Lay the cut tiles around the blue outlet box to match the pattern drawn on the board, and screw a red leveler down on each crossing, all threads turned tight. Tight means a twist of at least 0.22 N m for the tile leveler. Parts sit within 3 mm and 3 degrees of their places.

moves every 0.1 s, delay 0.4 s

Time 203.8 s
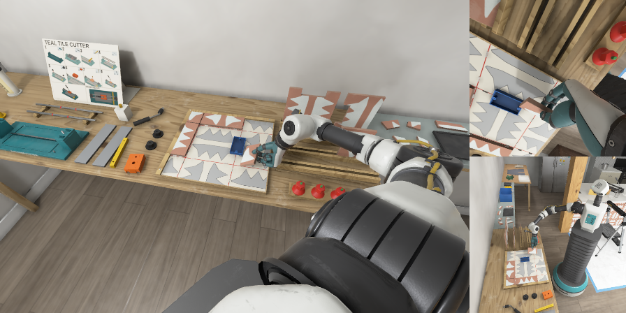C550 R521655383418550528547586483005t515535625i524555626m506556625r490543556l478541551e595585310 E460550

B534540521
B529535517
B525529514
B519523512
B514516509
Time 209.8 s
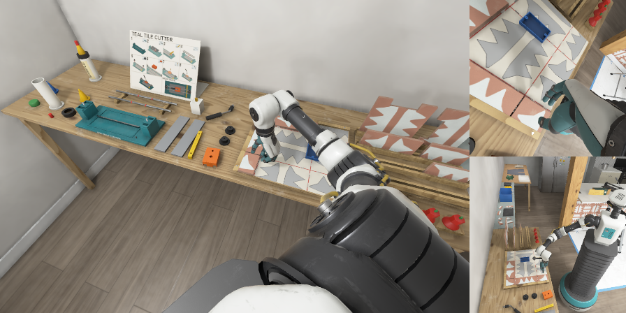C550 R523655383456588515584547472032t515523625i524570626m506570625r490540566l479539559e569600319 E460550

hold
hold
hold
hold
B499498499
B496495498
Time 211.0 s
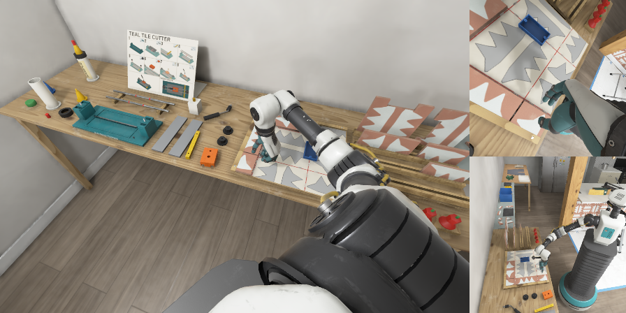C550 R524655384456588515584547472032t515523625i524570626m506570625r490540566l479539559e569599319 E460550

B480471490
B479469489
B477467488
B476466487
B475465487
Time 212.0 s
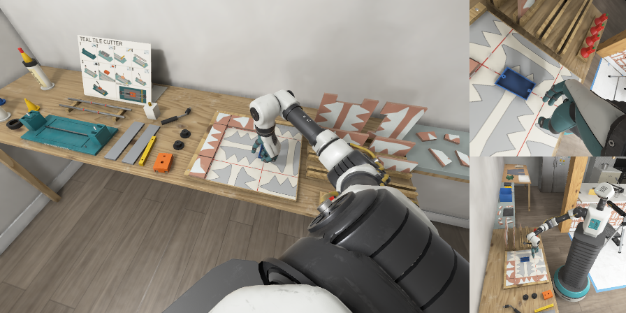C550 R523655383456588515584547472032t515523625i524570626m506570625r490540566l479539559e566599319 E460550

B478468489
B479470489
B481472490
R499498499 B483475491
B485478492
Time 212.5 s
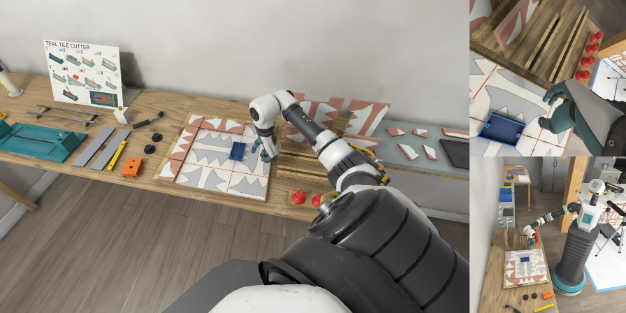C550 R523655383456588515584547472032t515523625i524570626m506570625r490540566l479539559e566599319 E460550

B487482493
B489485495
B492489496
B495493497
hold
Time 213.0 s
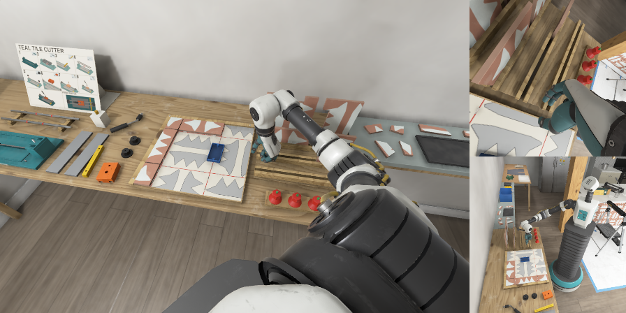C550 R523655383456588515584547472032t515523625i524570626m506570625r490540566l479539559e567599319 E460550

hold
hold
hold
hold
hold
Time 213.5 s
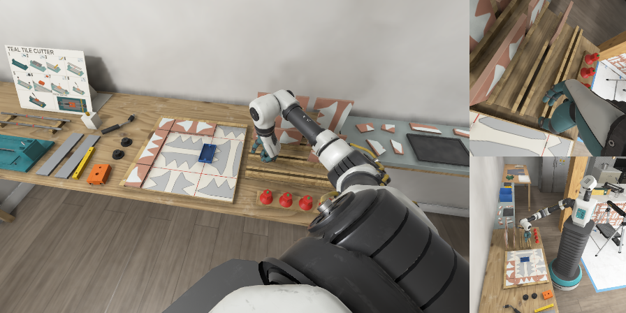C550 R523655383456588515584547472032t515523625i524570626m506570625r490540566l479539559e568599319 E460550

hold
hold
hold
R501494504502493500500t501503500i499499500
R503489509503486501500t501508498i499496499m500497499r500500499
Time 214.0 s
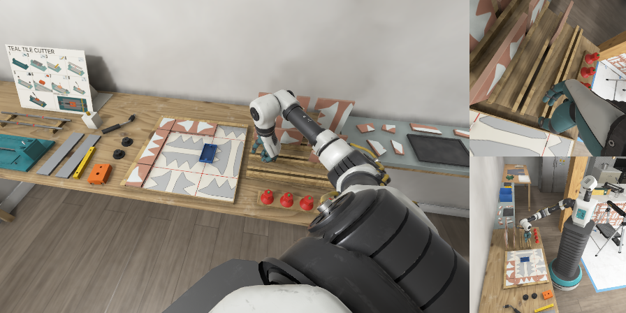C550 R523655383456588515584547472032t515523625i524570626m506570625r490540566l479539559e569599319 E460550

R506483516505478501500t500505500i500496500m500495500r501500500
R508480519507471500500t500505499i500498500m500498500r500500499
R511476524510464498500t500499500i500499500m500498500r500500501
R513475525511460496500t500503499i500498499m500498499r499500500
R514476525511459493500t500498500i501500500m500501500
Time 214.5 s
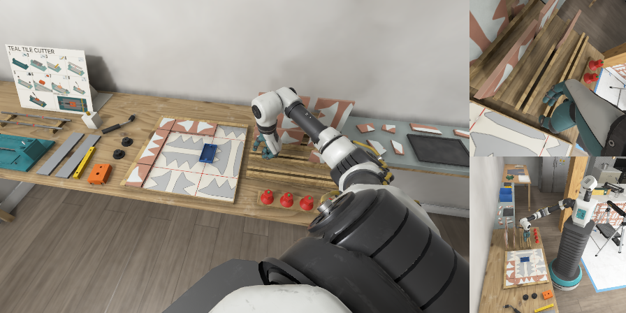C550 R524653386453588512586548483025t515528624i523567625m506569625r490540566l479539559e570598320 E460550

R516480524511459490500t500503500i500498500m500499500r500500499
R517484524511459488500t501507498i499497499m500497499r500500497l500500498
R518487524511460486500t501511497i499495498m500495498l501500497
R519490524512460483500t500496501i500502501m500500501r500500501l500500501
R519493523512462482500t499492502l500500502
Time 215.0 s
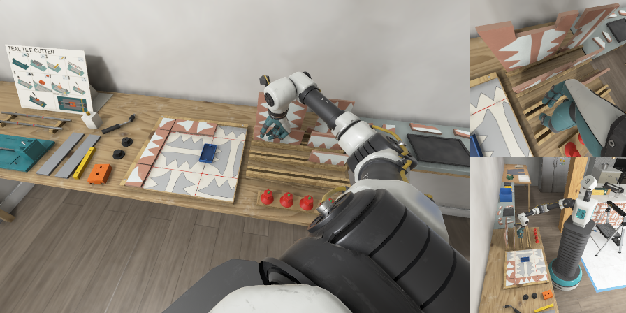C550 R530642398456590496579540546021t515530624i524565625m506566625r490540566l479539559e577588322 E460550

R517499520510466482500
R515506516509472484500m500501500
R509514510506482489500
R505518504503491494500
R500513500
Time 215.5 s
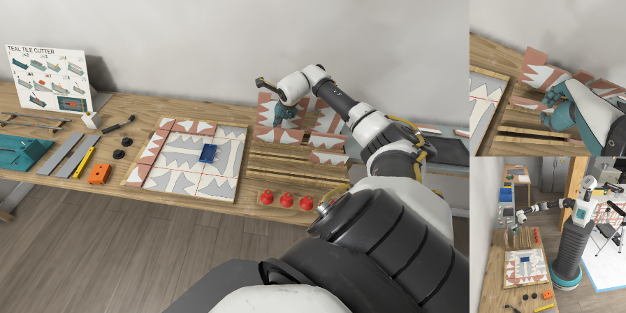C550 R541638410486599494536511593020t515530624i524565626m506565625r490540566l479539559e581582322 E460550

R500504499501500499500
hold
hold
hold
hold
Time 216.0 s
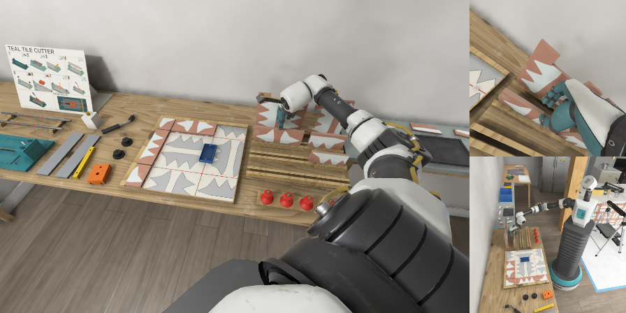C550 R545645414500600499515501599022t515528624i524566626m506565625r490540566l478539559e580585321 E460550

hold
R499498499
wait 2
R499505498
R499512498
R499517499
R499514499t500505500i500494499m500496500
R499509499
R499503499i500494500m500495500
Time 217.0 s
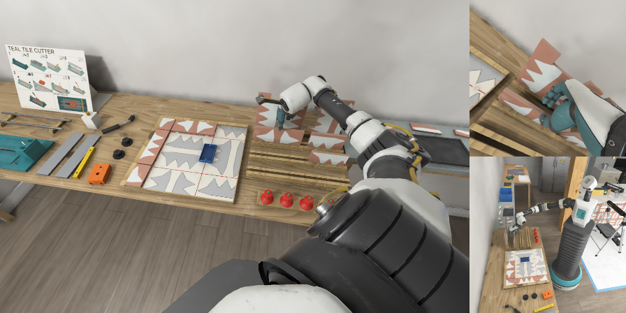C550 R545646414500600500515500599022t515528624i524566626m506565625r490540566l478539559e580585321 E460550

Rt500504500i500496500m500495500
Ri500496500m500495500
R500498499t500503500i500495500m500495500
Rt500499500i500495500m500495500
Rt500505499i499499499m500498499
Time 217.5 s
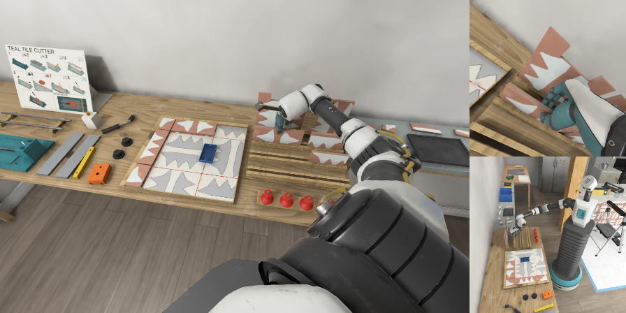C550 R545652414500600500515500599012t515533624i524559625m506560625r490540566l478539559e578589320 E460550

Rt501514495i499496497m500496497r500500498l501500498
Rt502523492i498494497m500494496r500500497
Rt502521492i498491497m499492496l501500497
Rm499490495r500500497
Ri498489496r500500497l501500497
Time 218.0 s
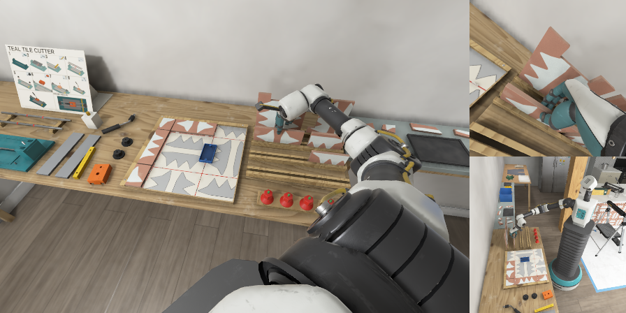C550 R545652415500600500515500599007t515534625i524556625m506556625r490540566l478539559e578589320 E460550

hold
R499493499r500500497l500501498
R499484499l500500498
R499472499
R499465497500500501500i498490496r500501498l500501498
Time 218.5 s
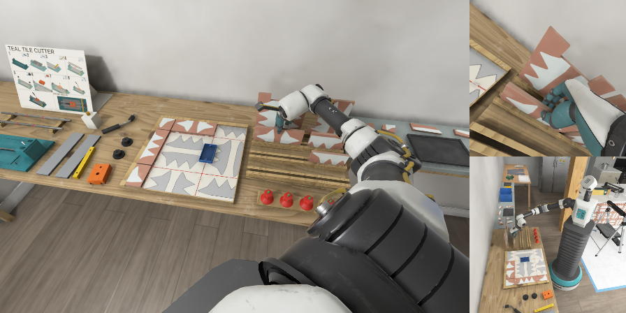C550 R545652414500600500515500599005t515537624i523556625m506556625r490540561l479539555e578589320 E460550

R495464490496501503500
R489470479490504506500
R483476468485506509500i499490496r500501499l500501499
R480480460481508511500
R479482455478509512500
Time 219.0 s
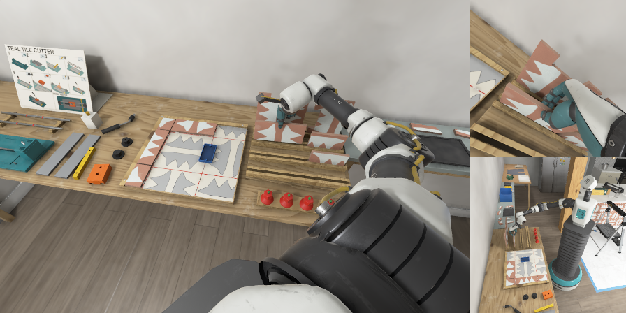C550 R544642414499600499515501599005t515536624i523556625m506556625r490540558l479540552e581584321 E460550

R479486452476509511500r499501499
R479491451476508510500
R479496450475507510500
R481503450475506509500
R481509449474506508500
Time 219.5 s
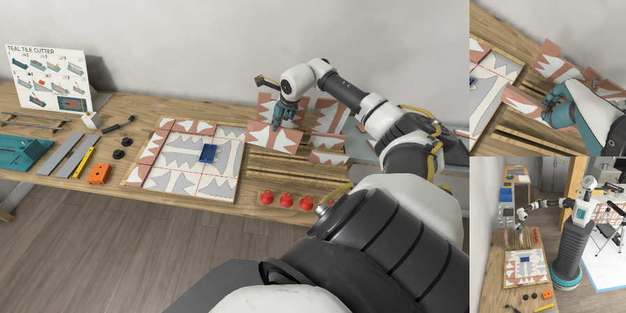C550 R535633395482594472524532591005t515536624i524556625m506556625r490541557l478541551e585575322 E460550

R484513451475505507500
R486515455476504506500
R490514463480503505500
R492511471484502504500
R495506481490501502500
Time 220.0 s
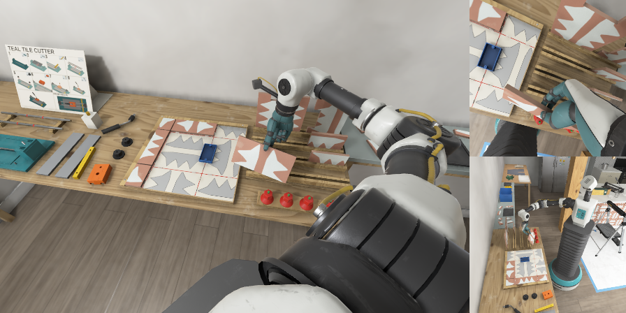C550 R526633370465571439527570567005t515536624i524556625m506556625r490542556l478541551e586576320 E460550

R497502490
R499499497498500500500
hold
hold
B501500501
